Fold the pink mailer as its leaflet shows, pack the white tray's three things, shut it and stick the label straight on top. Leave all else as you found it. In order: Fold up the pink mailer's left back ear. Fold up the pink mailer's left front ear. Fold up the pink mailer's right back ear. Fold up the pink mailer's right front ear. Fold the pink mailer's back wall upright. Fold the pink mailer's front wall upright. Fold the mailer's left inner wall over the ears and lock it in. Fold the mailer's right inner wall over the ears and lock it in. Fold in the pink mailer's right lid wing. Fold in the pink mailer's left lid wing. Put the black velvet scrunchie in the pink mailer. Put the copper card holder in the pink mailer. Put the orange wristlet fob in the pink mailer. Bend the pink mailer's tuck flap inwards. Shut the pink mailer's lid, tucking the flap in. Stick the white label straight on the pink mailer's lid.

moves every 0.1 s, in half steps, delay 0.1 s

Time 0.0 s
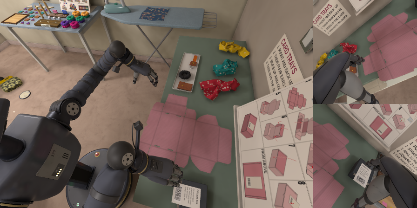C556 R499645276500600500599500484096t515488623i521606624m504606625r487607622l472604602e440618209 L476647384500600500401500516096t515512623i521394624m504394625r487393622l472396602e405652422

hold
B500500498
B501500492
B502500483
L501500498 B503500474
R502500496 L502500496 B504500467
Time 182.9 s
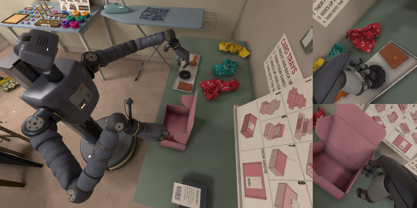C556 R493658313519598509598481492034t515523624i523573625m506572625r490540566l479539560e418660261 L535677450500600500410499543014t515467624i524438626m506439626r490460566l478461559e446659488

R455468421508492501500t500505499i500498499m500497499r500500499l500500499
R455468421508492501500t500498501i500499500m500498500r500500501l500500501
R465476438506494502500t500502500m500498500e447488465
R484488472t501510498i500495500m500495499r500500498l501500498
R498498495t500499500i500501500m500501500r500500501l501500500
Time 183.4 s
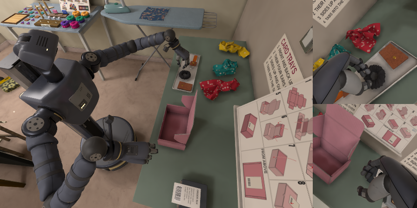C556 R482650294518597516598482496026t515528624i523569625m506568625r490540566l478539559e401658248 L535677450500600501410500543014t515467624i524438626m506439626r490460566l478461559e446659488

R502500501t500506499i500497500m500497500r500500499l500500499
Rt499494502i500500501m500501502r500500501l500500501
Rm500500501r500500501l500500501 B504500500
B514500500
B523500500
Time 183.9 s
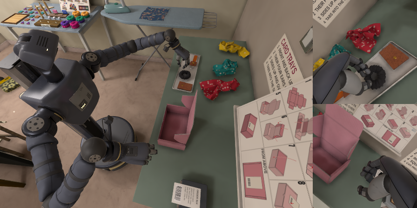C556 R483650294518597516598483496025t515528625i523567626m506567625r490540566l479539559e401658247 L536676450500600501410500543014t515467624i524438626m506439626r490460566l478461559e447659487

Rt500499500 B524500500
B513500501
hold
hold
hold
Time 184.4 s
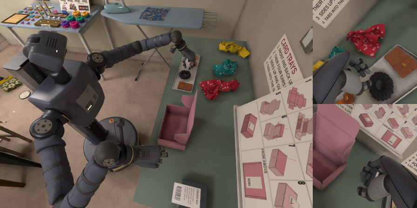C556 R491650292517597516599483496026t515526625i523567626m506567625r490540566l479539560e410658245 L544677448499600501410499543014t515467624i524438626m506439626r490460566l478461559e455660485

hold
R507506499
hold
hold
hold
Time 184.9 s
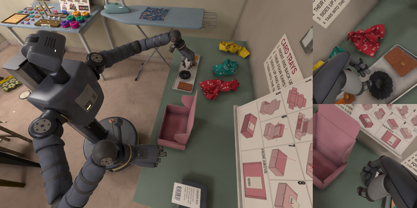C556 R490650292517597516598483496026t515526625i523567626m506567625r490540566l479539560e409658245 L543677448500600501410499543014t515467624i524438626m506439626r490460566l478461559e454660485

hold
hold
Rt500497501i500505501m500497498
Rt500486502i498517502m499485488
Rt500475501i495528500m499476469
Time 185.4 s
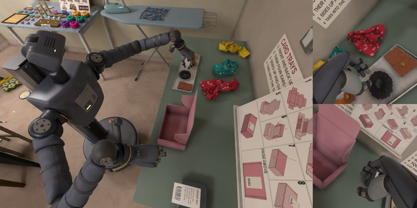C556 R490650292517597516598483496029t515524625i523571626m506565624r490540566l479539560e409658245 L543677448500600501410499543014t515467624i524438626m506439626r490460566l478461559e454659485

Rt500468498i494527498m499482462
Rt501475496i495520496m501493469
Ri496511497m501498483
Rm501498492
Rm500500495
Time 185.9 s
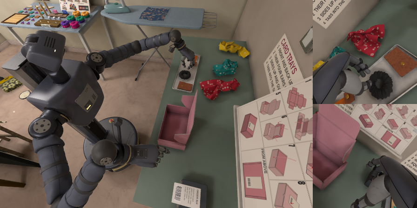C556 R490650292517597516598483496070t515489623i516605624m506543579r490540566l479539560e409658245 L543677448500600501410499543014t515467624i524438626m506439626r490460566l478461559e454659485

Rm500501496
hold
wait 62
L500502500500502500500t500503500i500498500m500497500
L500506500500504500500t500504500i500497500
L500508500500504500500t500505500i500495500m500495500
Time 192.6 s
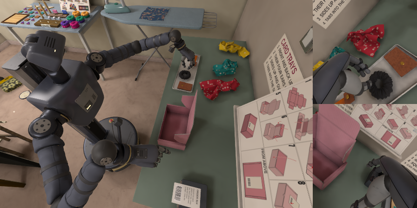C556 R490650292517597516598483496071t516488623i515606624m506543574r490540566l479539560e409658245 L543677448500600501410499544017t515469624i524437626m506437626r490460566l478461559e454660485

L498508499500504500500t500503500i500497500m500497500
L498508499500506500500t500505500i500495500m500495500
L499508502t500503500i500497500m500497500
L500508500500504500500t500506500i500495500m500495500
L500508500500506500500t500503500i500498500m500498500
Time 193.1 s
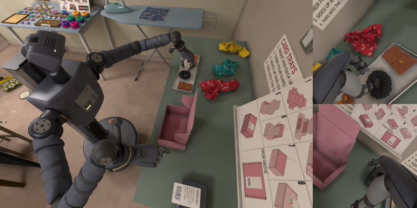C556 R490650292517597516598483496071t516488623i515606624m506543574r490540566l479539560e409658245 L543680448500600501412499548029t515475624i524431626m506431626r490460566l478461559e454660486

L498508499t500506500i500495500m500495500
L498508499500504500500t500503500i500497500m500497500
L498508499500506500500t500506500i500494500m500494500
L500508500t500502500i500498500m500498500
L500508500500504500500t501506500i500494500m500494500
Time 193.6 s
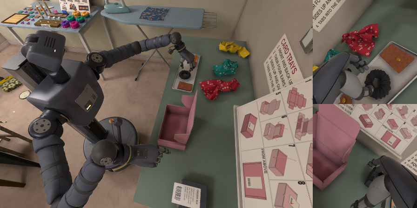C556 R490650292517597516598483496071t516488623i515606624m506543574r490540566l479539560e409658245 L543682448500600501415499552043t514482624i524424626m507424626r490460566l478461559e454661486

L500508500500506500500t501503500i500497500m500497500
L498508499t500506500i500494500m500494499
L497508501500504500500t500503500i500498500m500498499
L499506502500506500500t500506500i500494500m500494500
L500506500t500503500i500497500m500497500
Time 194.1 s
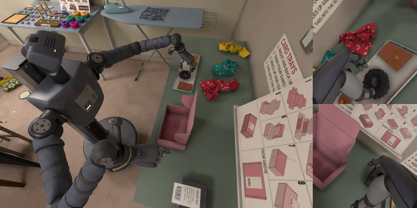C556 R490650292517597516598483496071t516488623i515606624m506543574r490540566l479539560e409658245 L543684448500600501417499556054t515488625i524419626m507418625r490460566l478461559e453662486

L500508500498504499500t500506500i500494500m500494500
L500508500498506499500t500504500i500497500m500497500
L500508500500506500500t500506500i500494500m500494500
L498508499
L498508499500504500500t500506500i500494500m500494500
